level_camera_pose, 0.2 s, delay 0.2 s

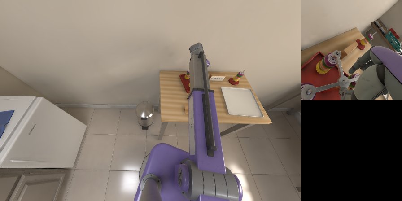R 409 640 692, 1 100 -5, 98 0 21, 15, tips 17 22 122, 17 71 123, 7 33 73, -8 28 67, -17 31 58. Base. Camera 810, 0 85 52, 100 0 0
R602660423501600495598500521015t500500500i500500500m500500500r500500500l500500500 B500500500

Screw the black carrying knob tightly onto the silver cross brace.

R596656408501600496598500521022t498497500i499505500m500503512r499502508l500502512
